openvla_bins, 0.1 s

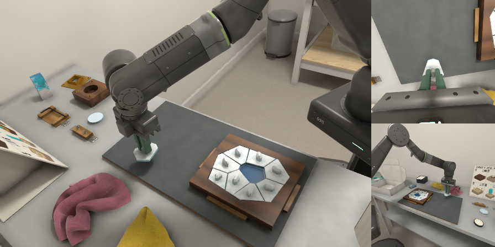R -105 60 722, 10 74 67, 74 40 -55, 11. Base. Camera 1386, -10 -74 -67

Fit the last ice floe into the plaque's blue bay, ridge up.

140 127 123 126 114 116 0 128 128 128
